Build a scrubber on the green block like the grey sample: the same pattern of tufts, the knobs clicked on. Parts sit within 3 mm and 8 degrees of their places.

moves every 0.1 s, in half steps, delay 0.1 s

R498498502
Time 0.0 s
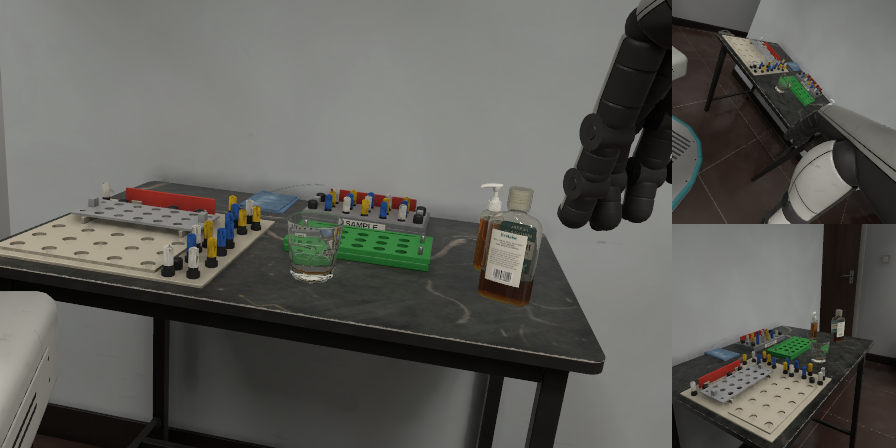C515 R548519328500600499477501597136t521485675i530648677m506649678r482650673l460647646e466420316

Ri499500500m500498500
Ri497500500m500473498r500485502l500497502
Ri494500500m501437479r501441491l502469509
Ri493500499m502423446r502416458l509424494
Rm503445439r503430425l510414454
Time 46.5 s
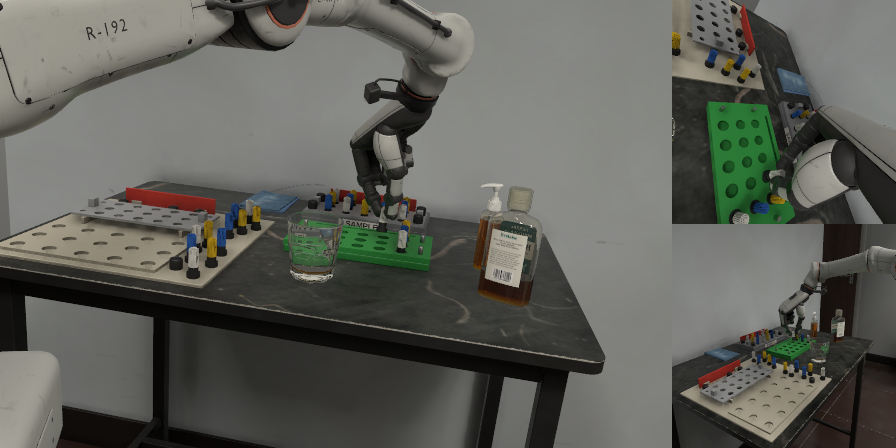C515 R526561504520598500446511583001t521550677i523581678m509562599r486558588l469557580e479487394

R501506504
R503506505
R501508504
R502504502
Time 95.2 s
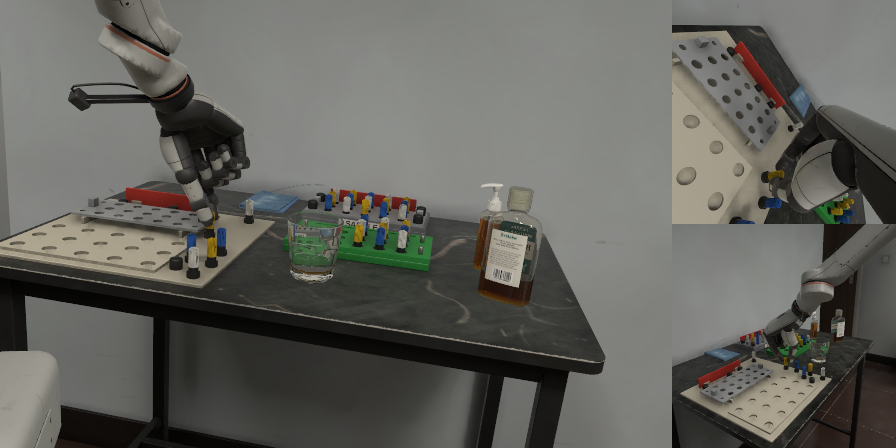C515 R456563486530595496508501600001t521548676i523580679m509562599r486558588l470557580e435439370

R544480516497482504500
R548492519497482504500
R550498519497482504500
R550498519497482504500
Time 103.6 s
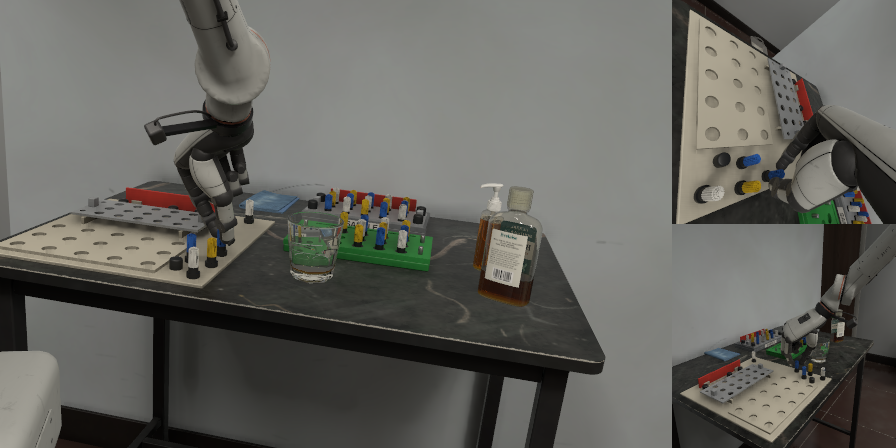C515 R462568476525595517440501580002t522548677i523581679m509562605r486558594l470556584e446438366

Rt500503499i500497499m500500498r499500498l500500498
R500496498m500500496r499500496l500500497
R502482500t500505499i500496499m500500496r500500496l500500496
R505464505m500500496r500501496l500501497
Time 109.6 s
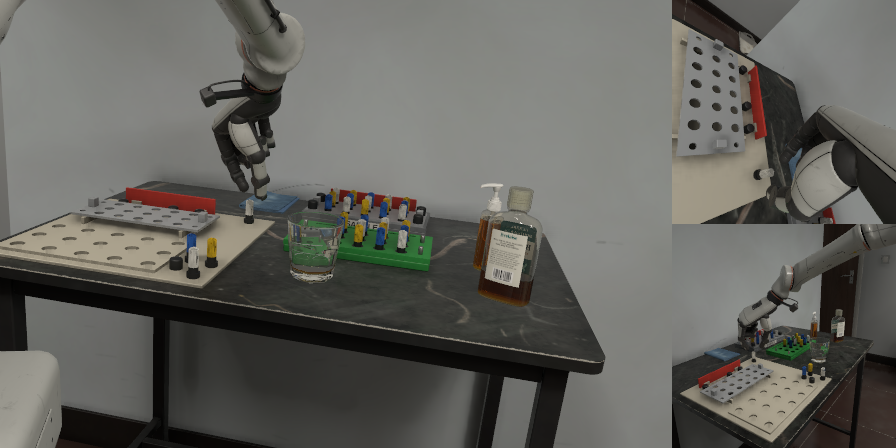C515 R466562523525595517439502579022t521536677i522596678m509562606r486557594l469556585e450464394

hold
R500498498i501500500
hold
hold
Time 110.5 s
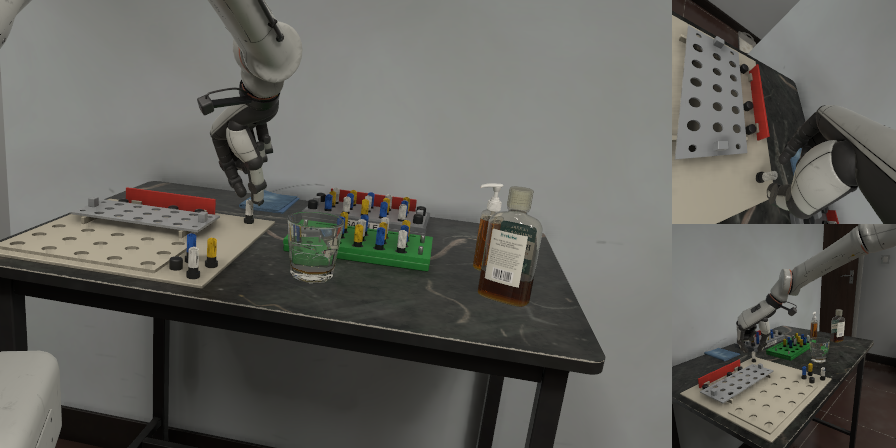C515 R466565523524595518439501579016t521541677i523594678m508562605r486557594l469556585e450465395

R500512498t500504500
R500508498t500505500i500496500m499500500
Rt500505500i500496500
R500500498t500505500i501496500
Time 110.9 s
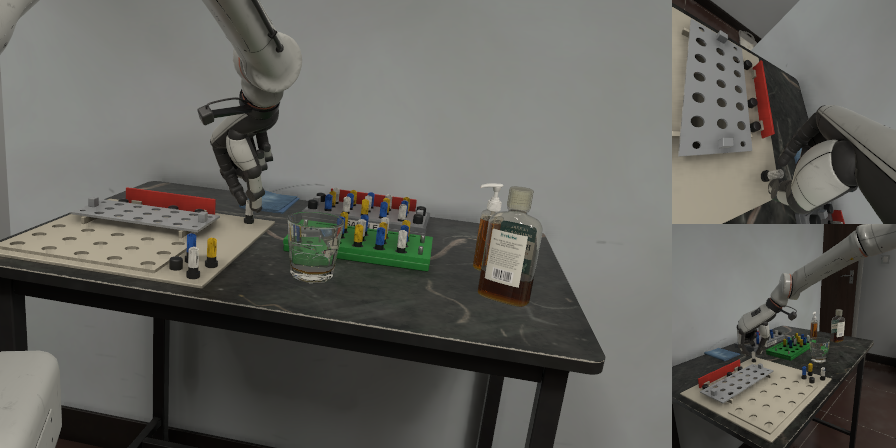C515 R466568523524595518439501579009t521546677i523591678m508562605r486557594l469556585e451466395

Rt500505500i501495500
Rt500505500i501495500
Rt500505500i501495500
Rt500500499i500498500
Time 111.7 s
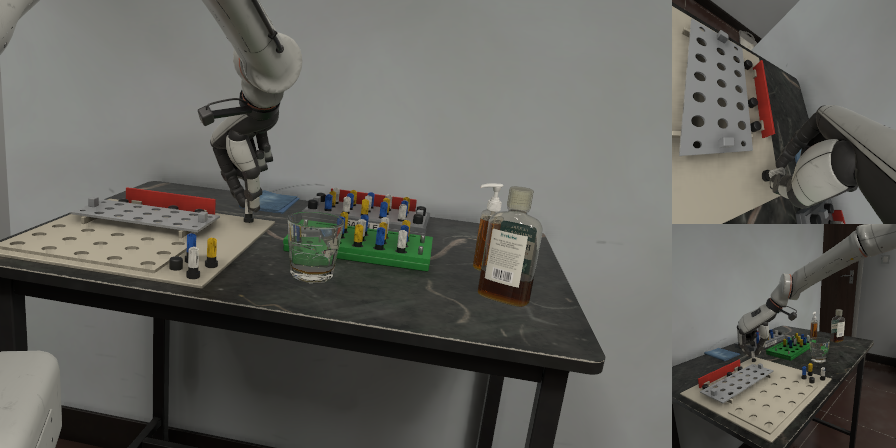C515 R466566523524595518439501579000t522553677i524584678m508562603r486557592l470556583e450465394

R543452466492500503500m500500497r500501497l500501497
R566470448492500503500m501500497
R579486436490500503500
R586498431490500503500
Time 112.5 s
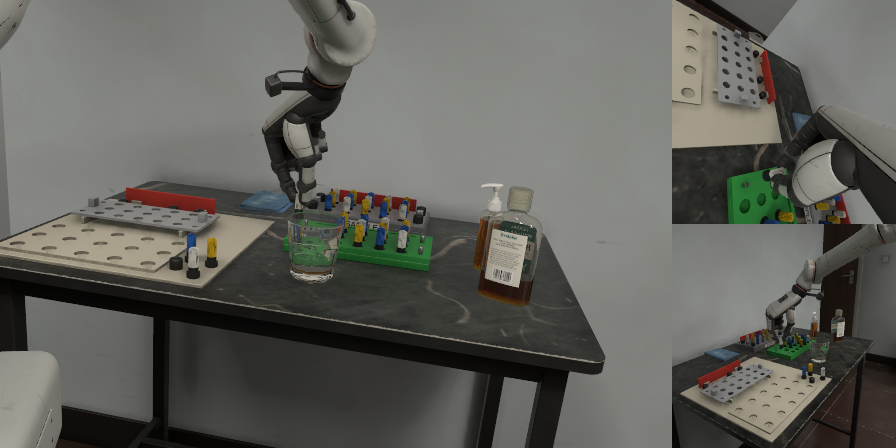C515 R494558500521598507438508578000t521553677i523585678m509562599r486558588l470557579e463459385

R559504450492500501500
R537510467
R521516481496502499500
R507510493
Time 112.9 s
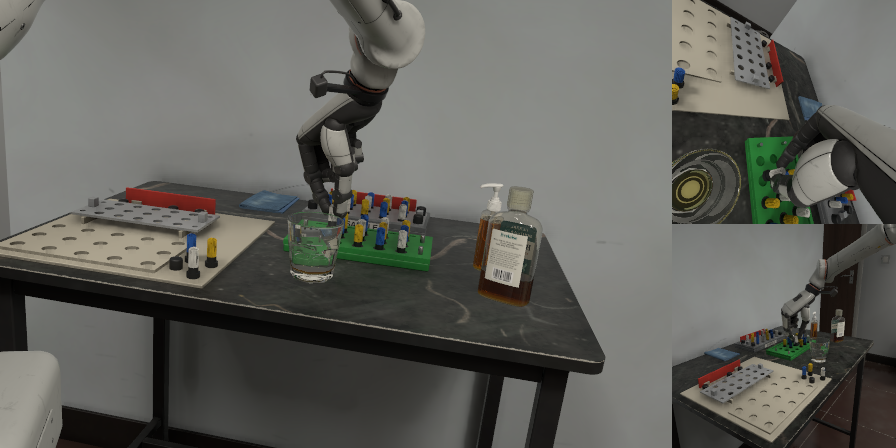C515 R506560491520598503438510578000t521553677i523585678m509562598r486558588l470557579e468459383

R503502496
hold
hold
hold
R498502502
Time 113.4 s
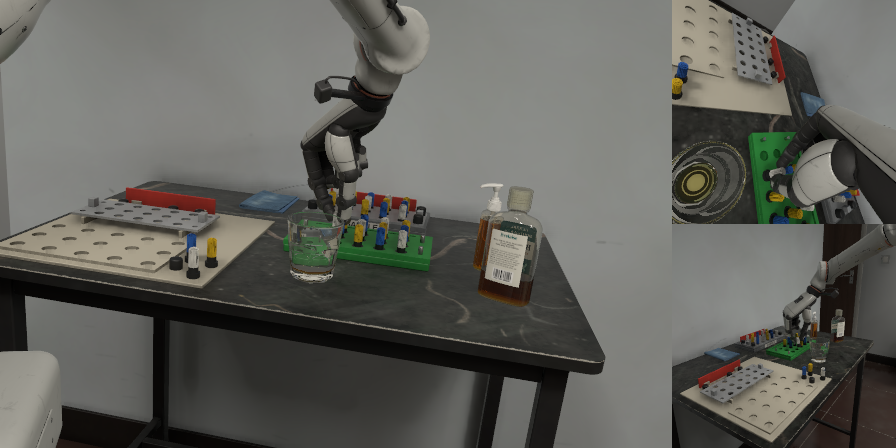C515 R506561491520598501439511578000t521553677i523585678m509562598r486558588l470557579e468460383

R499504504
R499506504
R499506504
R499506504
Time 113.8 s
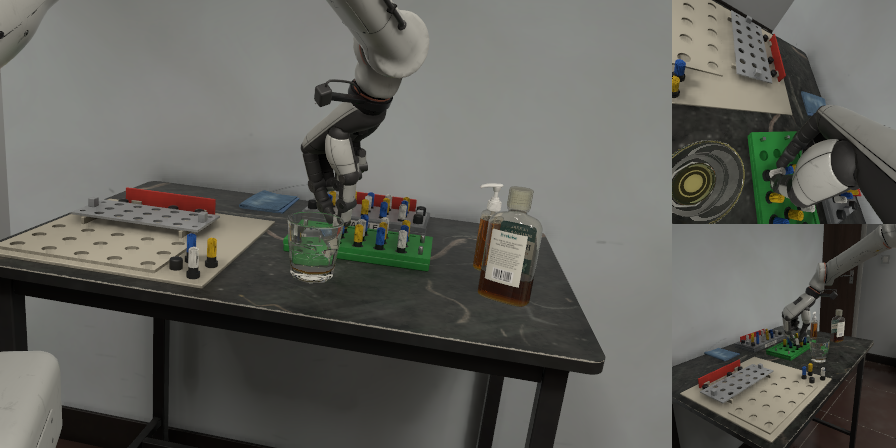C515 R506563492520598501439511578000t521553677i523585678m509562598r486558588l470557579e468461384

R499504504
R499502504
R500504502
R498504500504498499500
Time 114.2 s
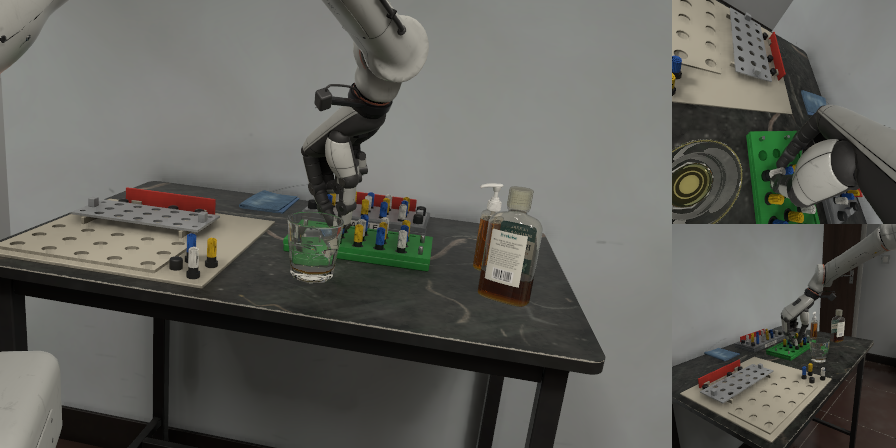C515 R507565493520598501439511578000t521553677i523585678m509562598r486558588l470557579e469463385

R497504494510500497500
R498502488519500497500
R498502484523500497500
R498502484521500495500
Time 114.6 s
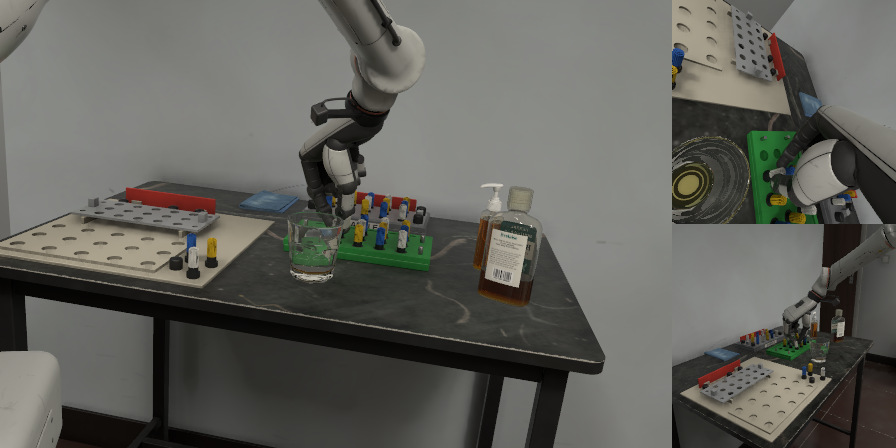C515 R506566492521597511439505579000t521553677i523585678m509562598r486558588l470557579e468459383

R497502490513500496500
hold
hold
hold
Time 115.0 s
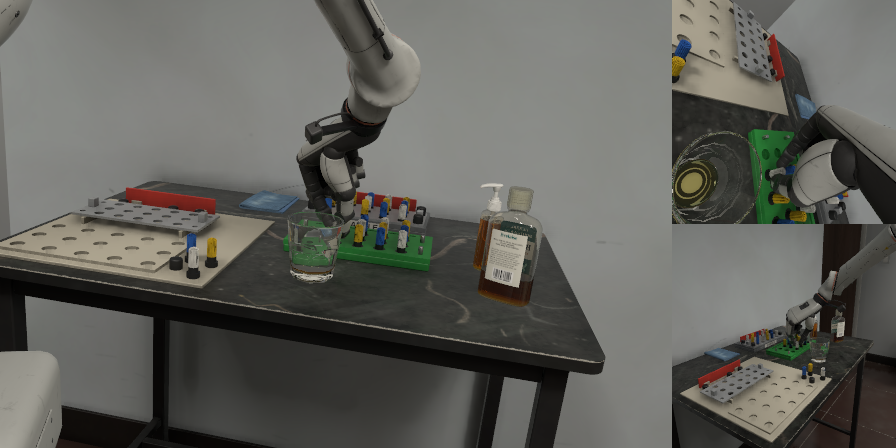C515 R506566491523596518439500579000t521553677i523585678m509562598r486558588l470557579e467455379

hold
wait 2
R499496496
hold
hold
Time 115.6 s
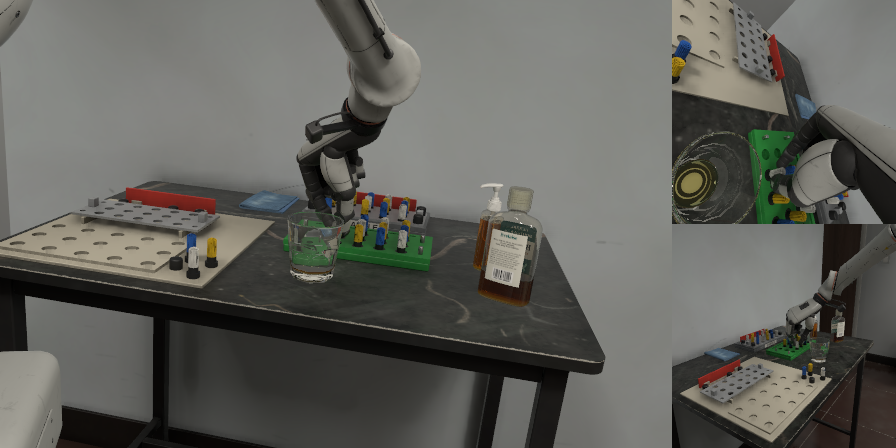C515 R506566491523596518439500579000t521553677i523585678m509562598r486558588l470557579e467455379

hold
R498498498t500502499i500498499
Rt499500500i500499500
Rt500499500i500501500
Rt500498500i500502500
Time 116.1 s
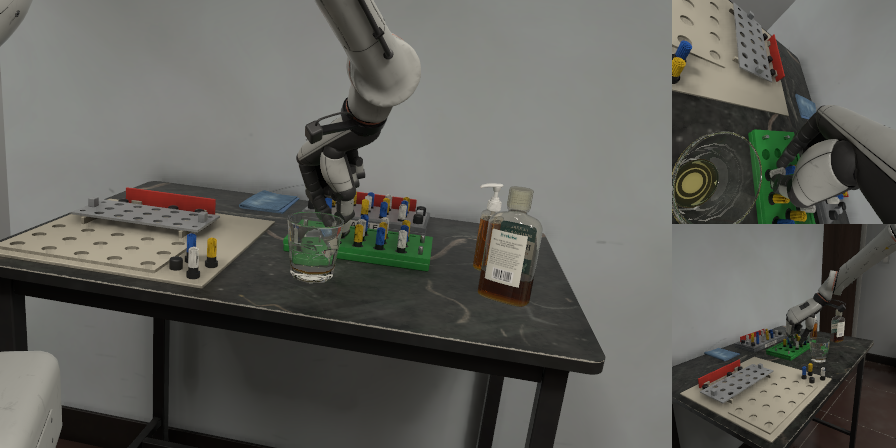C515 R506566491523596518439500579000t521552677i523585678m509562598r486558588l470557579e467455379

R498494498t501498500i500503500
R498490500t500497500i499503500
R492478501t500490500i499508500m500500503r500500502l500499502
R482468502t500487500i499511500r500500503l500499503
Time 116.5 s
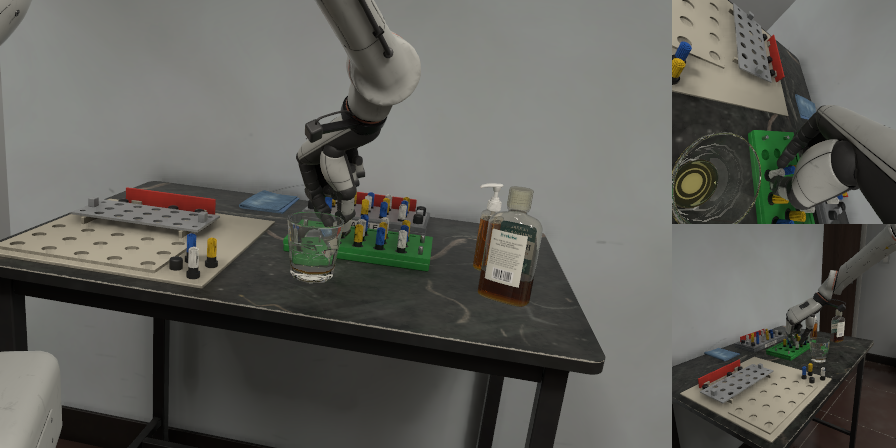C515 R506566491523596518439500579003t521550677i523587678m509562598r486558588l470557579e467455379

R457466506500502500500i499507500m500500503l501499504
R432474511500504500500m499500503r500500503l500500502
R412484510500506500500m499500503l500500502
R403494499500506500500m500500503r500499502
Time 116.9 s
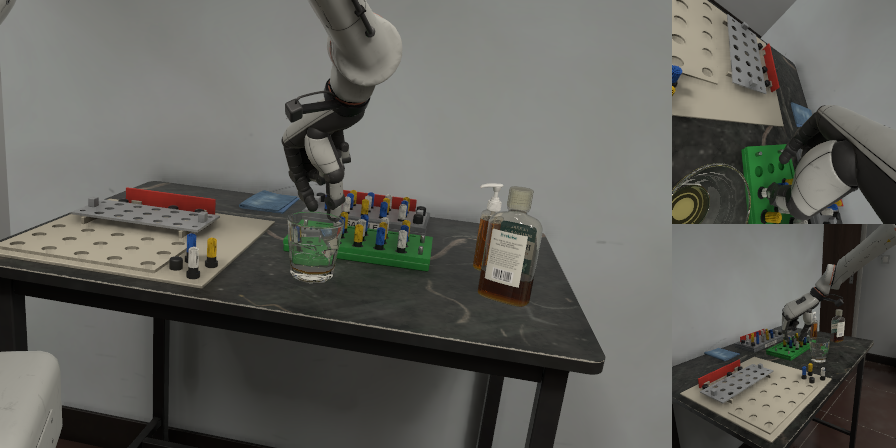C515 R495559493524596518440500580020t521538677i522597678m509562603r486558592l469556583e459449376

R405498473500506498500m500500502
R418496448500506498500
R431496426500504500500
R441498413500504500500
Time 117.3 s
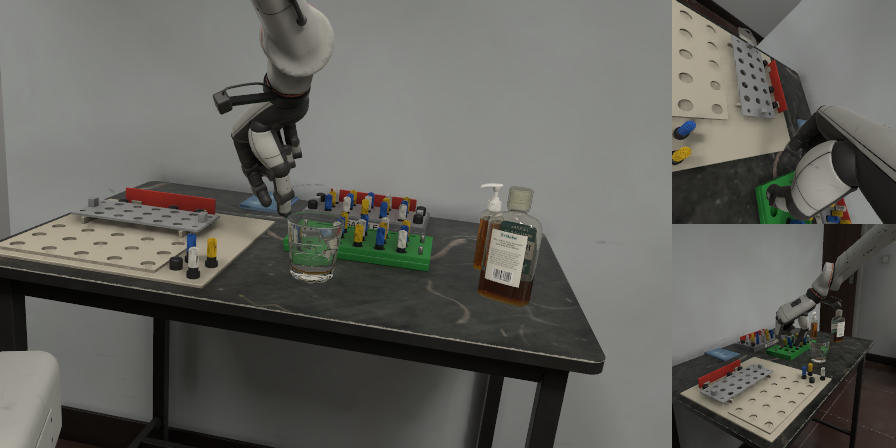C515 R476559487525595517444500583021t521537677i522597678m509562605r486557593l469556584e449440368

R450498408498506500500
R452498409498506502500
R452500409498504502500
R454502411498504500500
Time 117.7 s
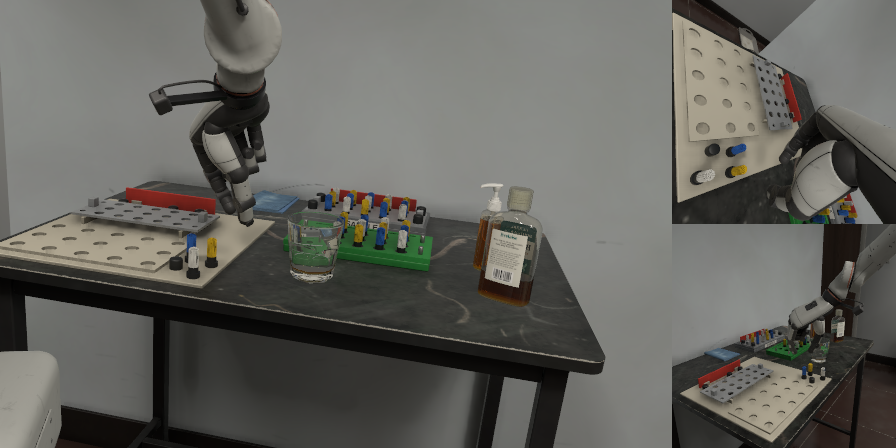C515 R467559470526595516447500585021t521537677i522597678m509562605r486557593l469556584e444433356

R460508424498504500500
R468512439496504499500
R479518461
R491518481
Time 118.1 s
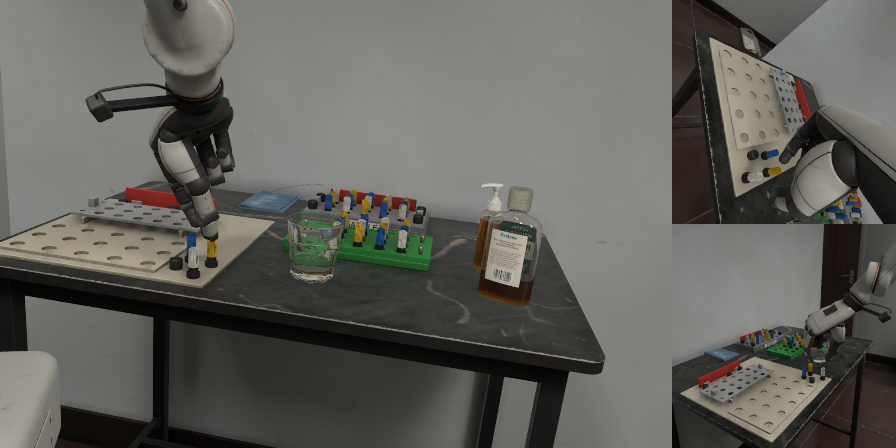C515 R458560453527595515450500587021t521537677i522597678m509562605r486557593l469556584e438428343

R497512492
R500504498500500502500
R500500500
hold
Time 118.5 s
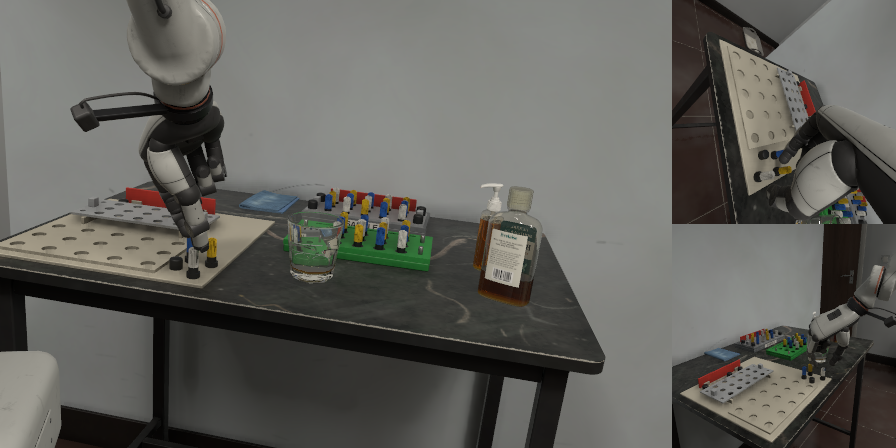C515 R456562451527595514450501587021t521537677i522597678m509562605r486557593l469556584e438428343

hold
hold
R500500500
hold
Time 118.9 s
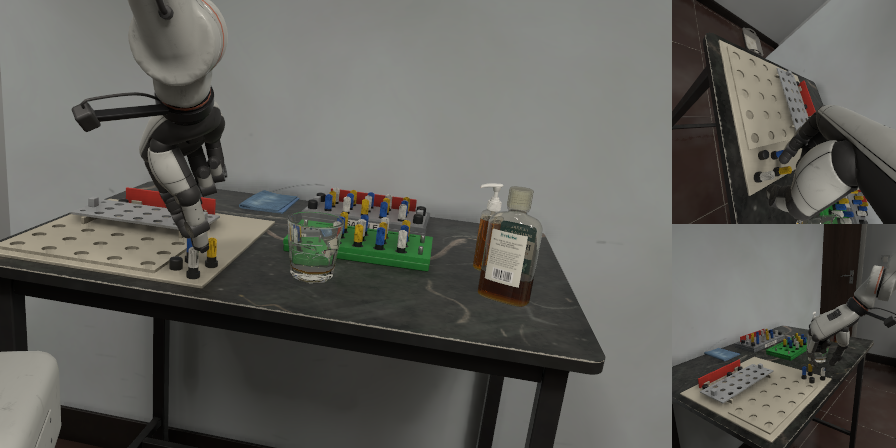C515 R456562451527595514450501587021t521537677i522597678m509562605r486557593l469556584e438428343

R502500500
hold
hold
hold
R498506498t501506500i500494500
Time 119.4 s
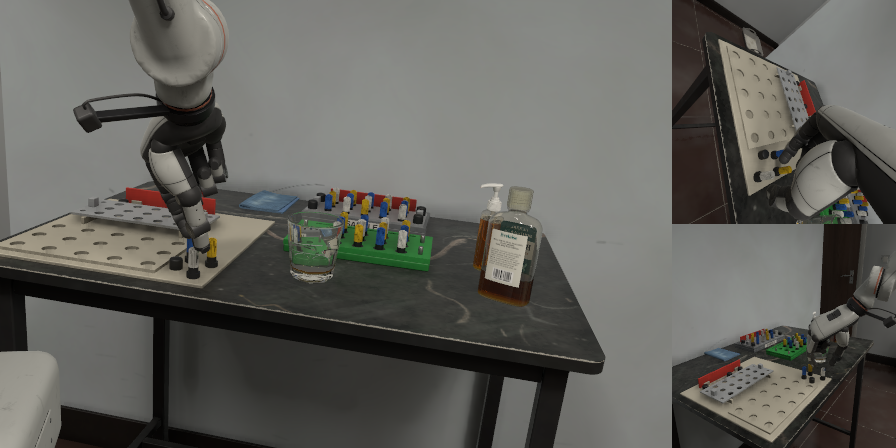C515 R457563451527595514450501587021t521537677i522597678m509562605r486557593l469556584e438428344

R498514498
R498520498i500494500
R498520498t500504500i500493500
R500516498t499504500i500494500
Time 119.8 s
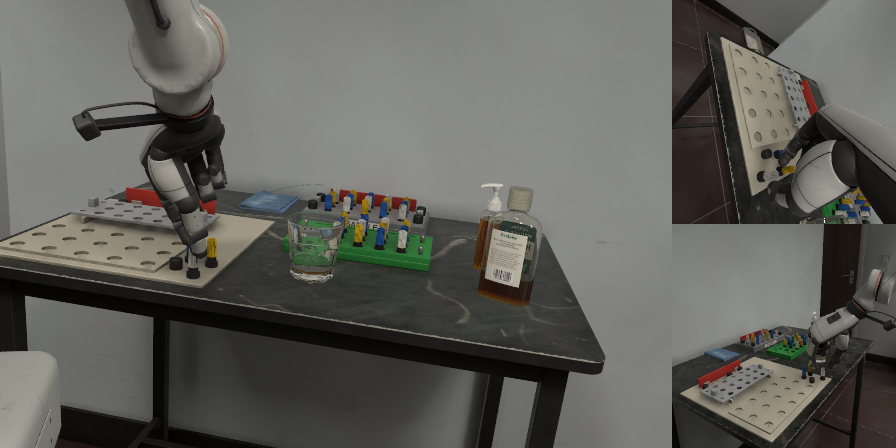C515 R456566451527595514450501587012t522543677i522591679m509562605r486557593l469556584e439429347

R500510500t499504500i500493500
R500504500t500505500i501493500
Rt500505500i501493500
Rt500505500i501493500
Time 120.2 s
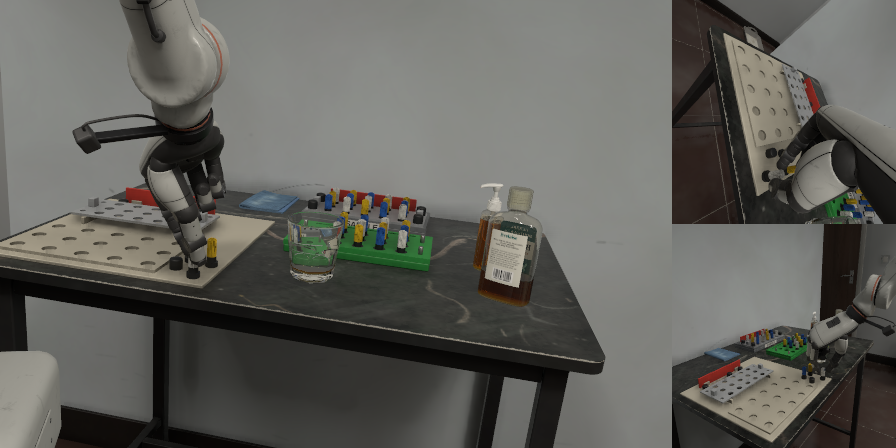C515 R456568451527595514450501587002t521548677i523582679m509562605r486557593l469556584e439430348

Rt500502499i500496499
Rt501503499i501495498m500500497r500500498l501500498
Ri501496498m500500496r500501496l501500497
R500496498t501504499m500500495l501500496
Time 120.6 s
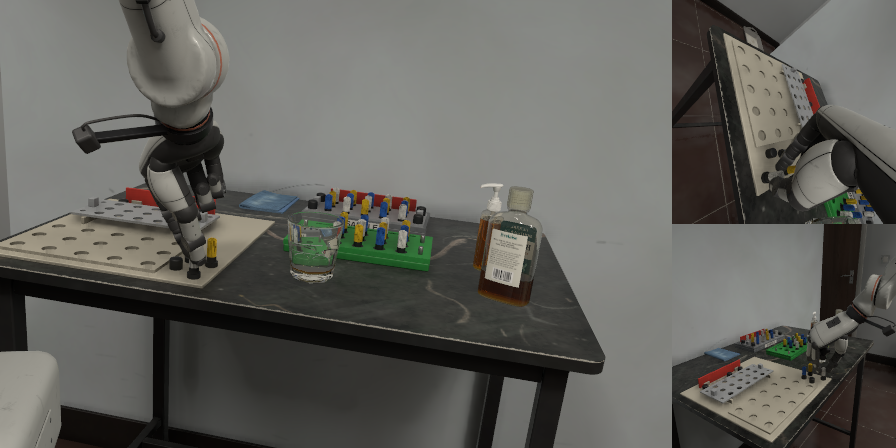C515 R456568451527595514450501587001t521548677i523580679m509562605r486557593l469556584e439430348

R500482500i500497499m500500496r499501497
R502464502
R506452513498500502500
R515448522
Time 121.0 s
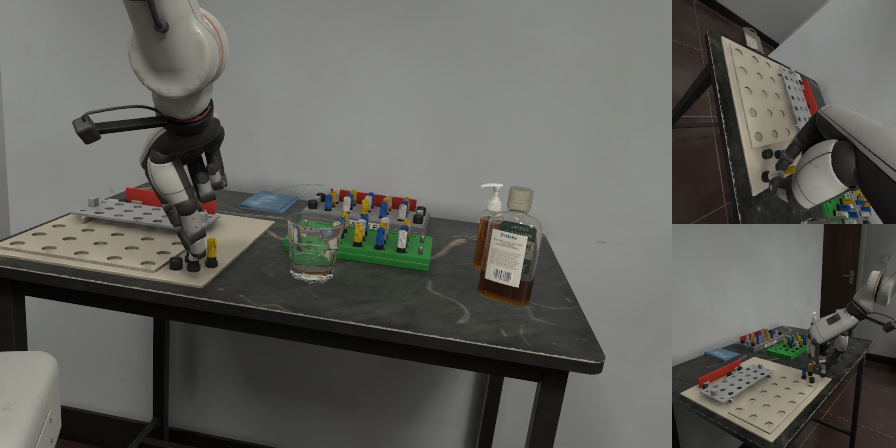C515 R456564451527595515450501587001t521548677i523580679m509562599r486558589l470556580e439429345

R529452538496498501500
R546470561494498503500
R562488581492498503500
R567498588494498503500
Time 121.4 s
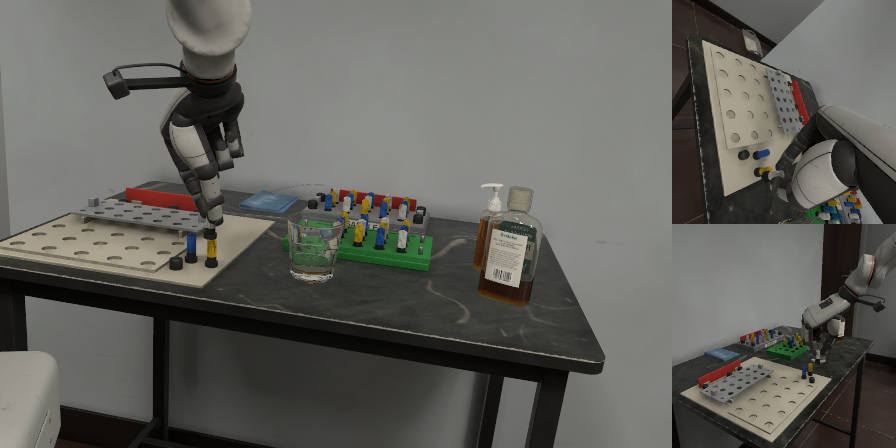C515 R462555459525596512449503586001t521548677i523580679m509562599r486558589l470556580e440430348

R566498592495498503500
R566498590496498501500
R566498590496498501500
R566498590498498502500
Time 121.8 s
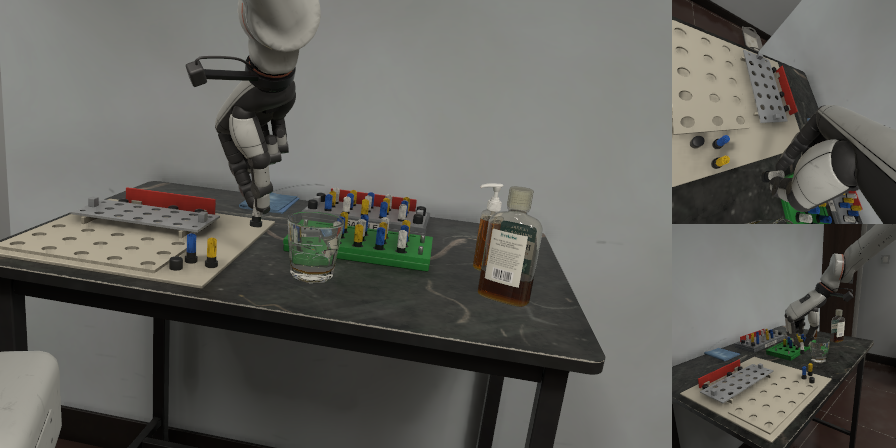C515 R477555479523597506448507585001t521548677i523580679m509562599r486558589l470556580e449439366

R563498587498498502500
R558498581498498502500
R554498576498498502500
R546510565500498500500
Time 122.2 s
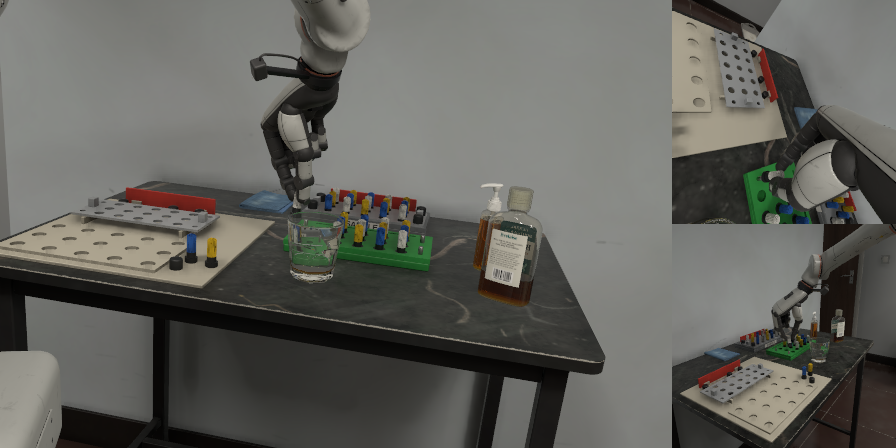C515 R492556499520598501447511584001t521548677i523580679m509562599r486558589l470556580e461459386

R539526554500498500500
R524530534
R510526516
R499512504
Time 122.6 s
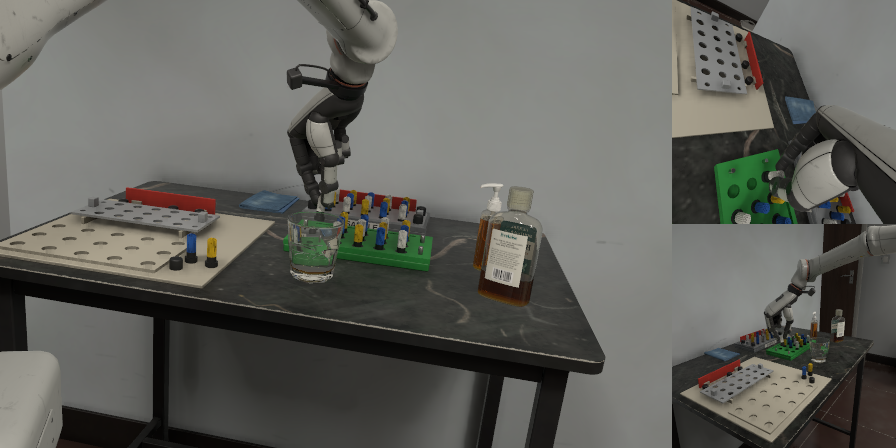C515 R499561509519598498446512583001t521548677i523580679m509562599r486558589l470556580e465471393

hold
hold
hold
hold
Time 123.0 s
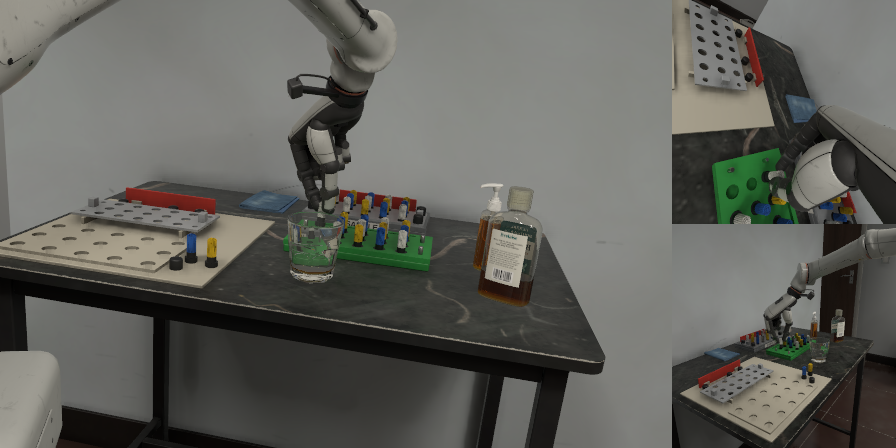C515 R499562509520598500446511584001t521548677i523580679m509562599r486558589l470556580e465472393

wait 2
R499496496
hold
R498496498
hold
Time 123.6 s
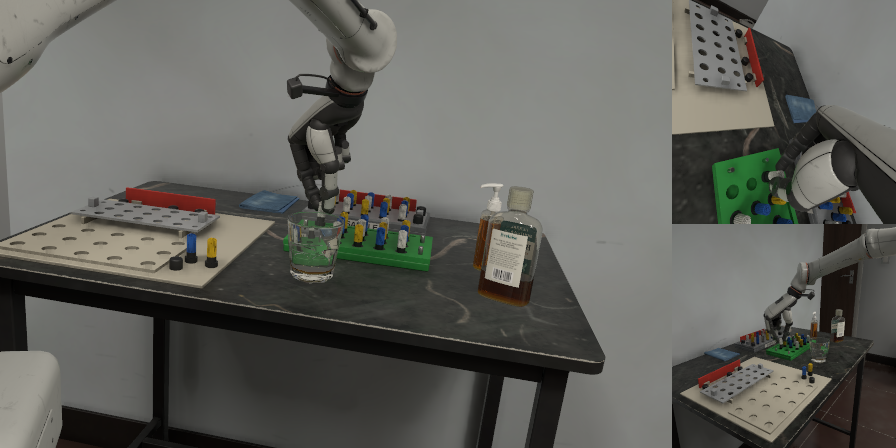C515 R499562509520598500446511584001t521548677i523580679m509562599r486558589l470556580e465471393

hold
R500498500
R502500502
R503504505
R503504506
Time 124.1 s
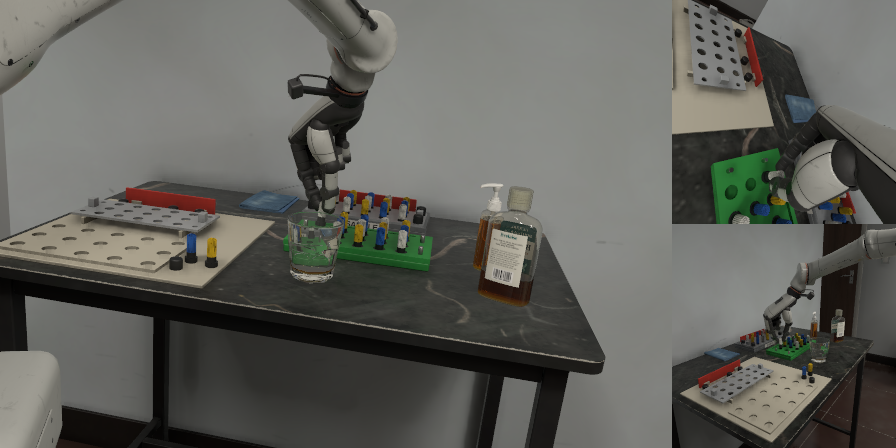C515 R500563510520598500446511584001t521548677i523580679m509562599r486558589l470556580e465472394

R503504505
R502502502
R502504502
R500504502
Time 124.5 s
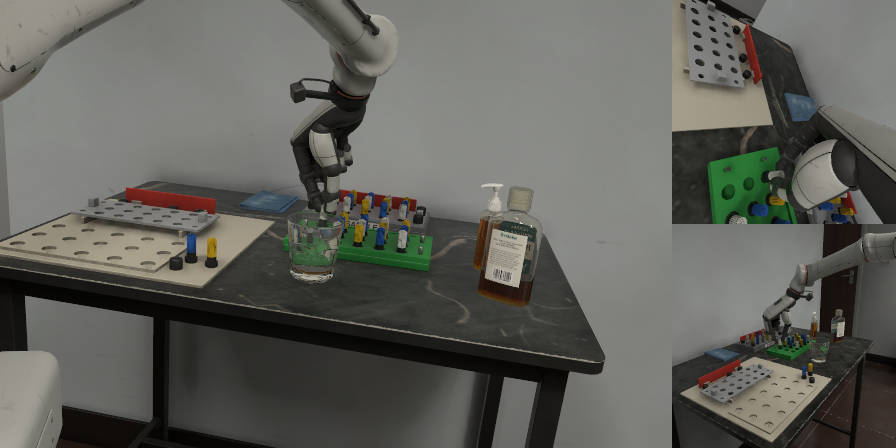C515 R500564511520598500446511584001t521548677i523580679m509562599r486558589l470556580e466475395

R498502500504498499500
R497500495510500497500
R495502489517500494500
R494504483521500493500
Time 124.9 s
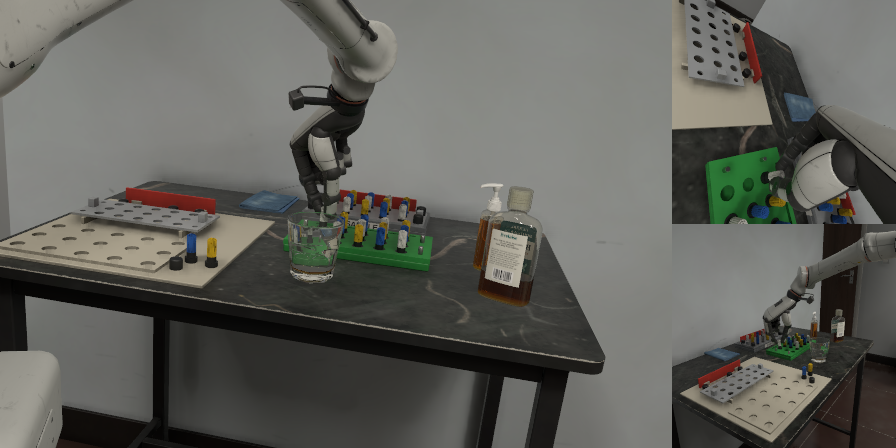C515 R500565511522597507446507584001t521548677i523580679m509562599r486558589l470556580e465470392

R496504483521500493500
R500500488513500496500
hold
hold
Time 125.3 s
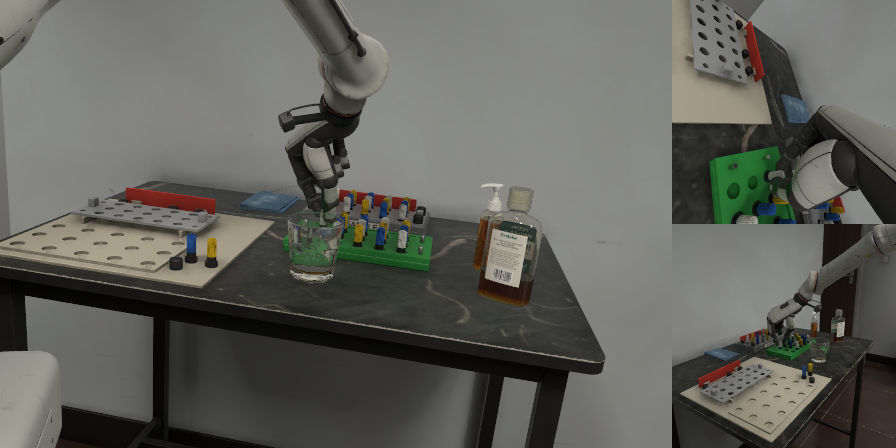C515 R500566510525595516446500584001t521548677i523580679m509562599r486558589l470556580e464463388

hold
Rt501503499i500498499r500500499
R498498498t500501500i500499500
Rt500499500i500501500r500500501
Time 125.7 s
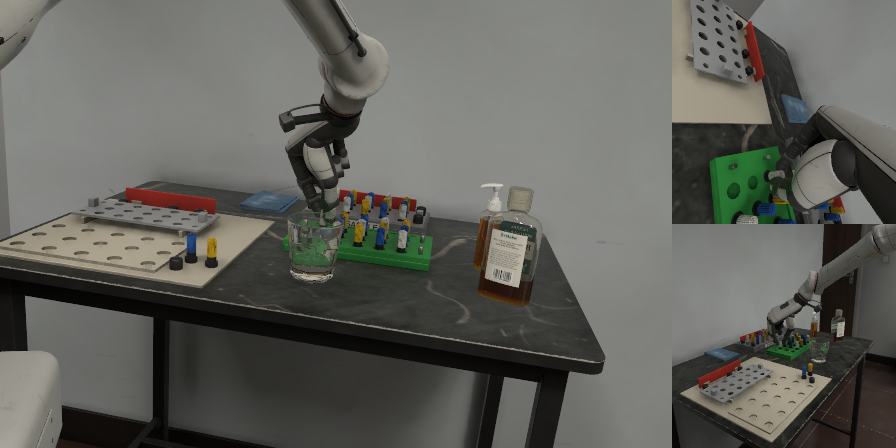C515 R500566510525595516446500584002t521548677i523580679m509562599r486558588l470556580e464463388

R498496498t500498500i500501500r500500501
R498494498t500498500i500502500
R498490498t500497500i499503500
R497476495t500495500i499508500m500500501r500500501l500500501
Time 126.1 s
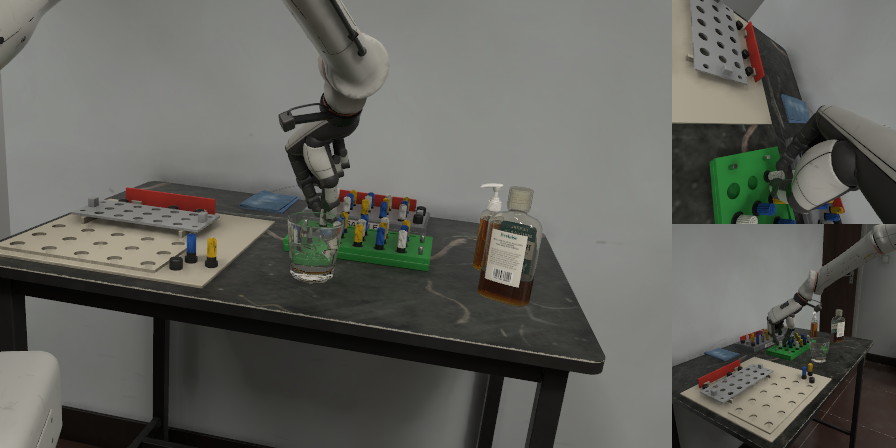C515 R500566510525596516446500584005t521546677i523582679m509562599r486558589l470556580e464463388

R491462491500502500500t501490500i499513500m500500503r500500503l500500502
R476458472500512500500i499513500m500500503l500500502
R456462452500522500500t500495500m500500503r500500503l500500503
R441474433500530498500m500500503r500500502
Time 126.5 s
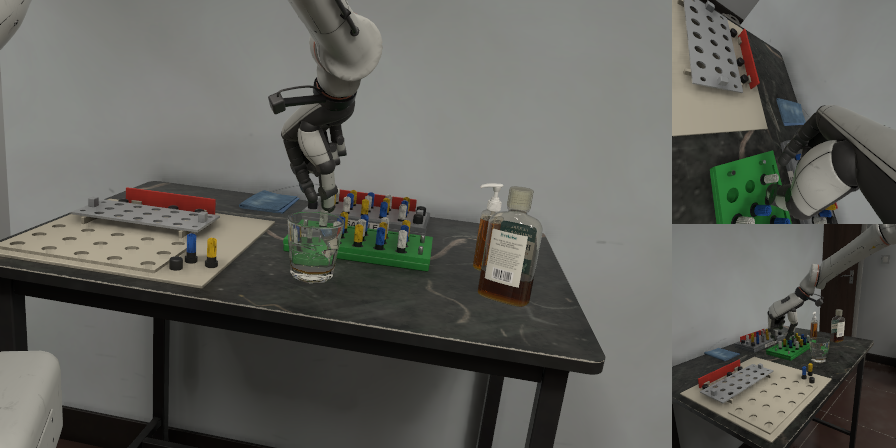C515 R497559506525596515451500587020t522537677i522594679m509562602r486557591l469556582e461458385

R433490426498534498500l501500502
R441500433498530500500m500500502r500500501
R449500443498524500500t500501500
R457500448496522499500
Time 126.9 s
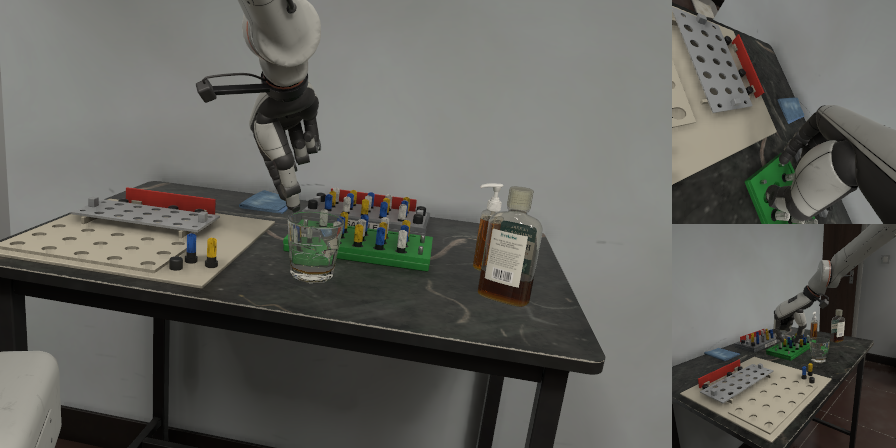C515 R483557490529595509474499596022t521536677i521597679m509562605r486557594l470556584e449441370

R462500454496518499500
R469498463498516500500
R472498466498514500500
R474498468498514500500
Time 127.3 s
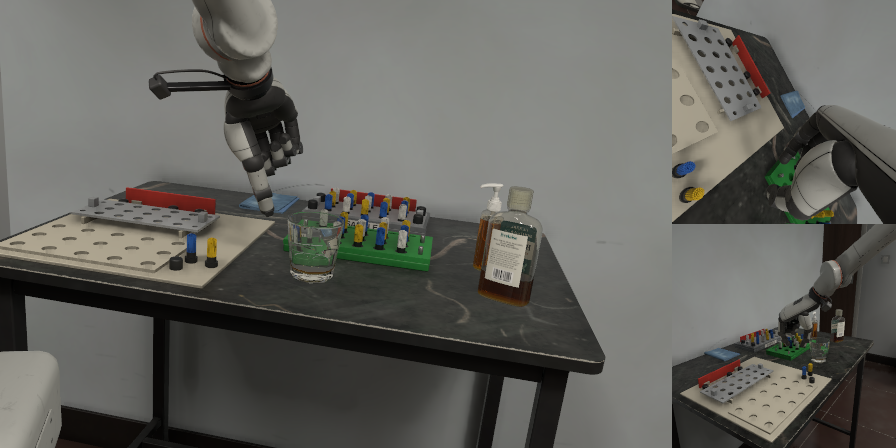C515 R476556482530595504486500599021t521537677i521597679m509562605r486557594l470556584e443436364

R472500468498514500500
R472498468498514500500
R472500466498514500500
R472498466498516498500
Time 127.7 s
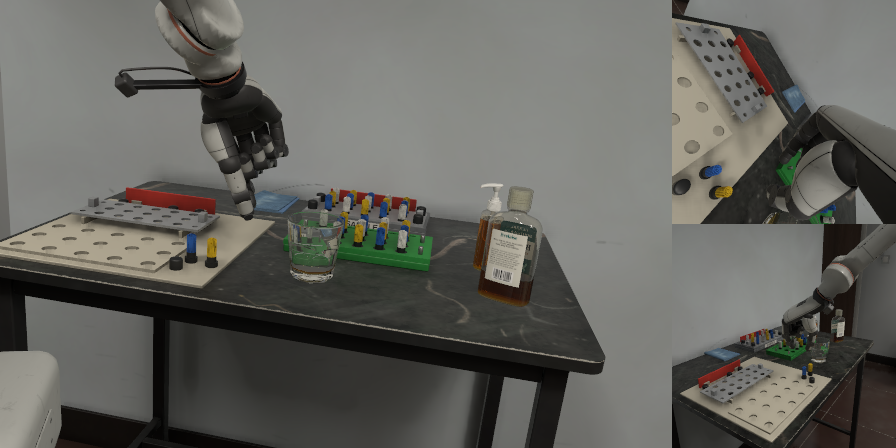C515 R470557475530595501496500600021t521537677i521597679m509562605r486557594l470556584e439434359

R470500466498516498500
R470502468498516500500
R467512461498518500500
R467520461498520500500
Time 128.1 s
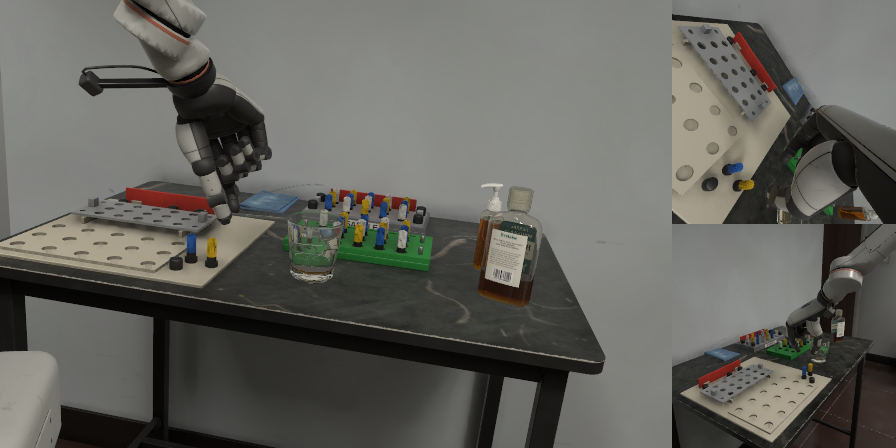C515 R463558467531595497509501600021t521537677i521597679m509562605r486557594l470556584e436432355

R478526471500514500500
R490522486
hold
hold
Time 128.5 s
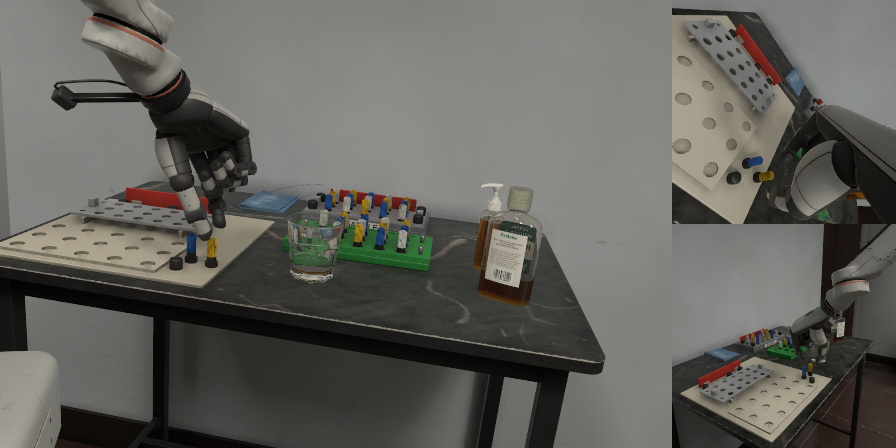C515 R460562464530595495515501599021t521537677i521597679m509562605r486557594l470556584e434432355

R500500498
hold
hold
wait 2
R502498500
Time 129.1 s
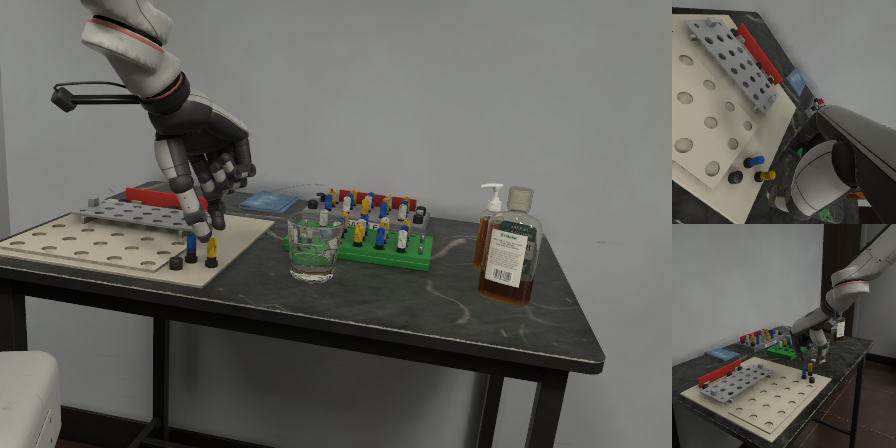C515 R460562464530595495515501599021t521537677i521597679m509562605r486557594l470556584e434432355

R504500501
hold
hold
Rt500502500i500497500
R498506498t500506500i500493500
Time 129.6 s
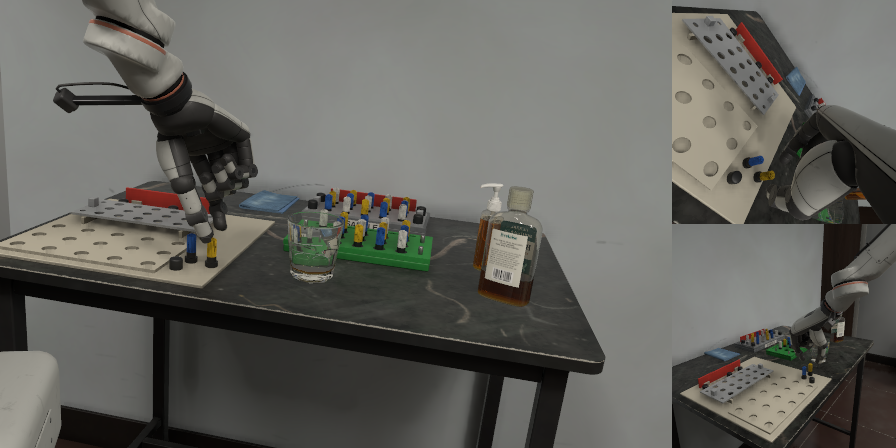C515 R461562464530595495515501599021t521537677i521597679m509562605r486557594l470556584e435432356

R498514498t500506500
R498518498t500506499i500493499
R500518498t500505500i501493500
R500516498t500505500i501494500
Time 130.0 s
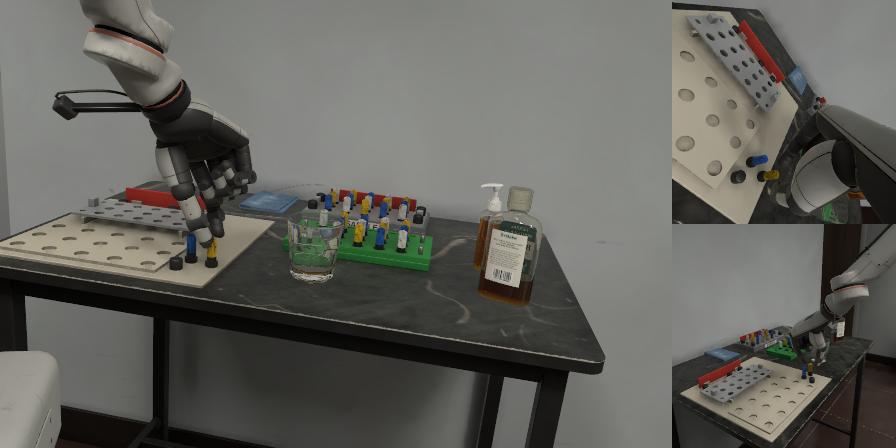C515 R460566464530595495515501599010t522544677i522589678m509562605r486557594l470556584e435433358

R500512498i501494500
Rt500505500i501493500
Rt499505500i500494500
Rt500502500
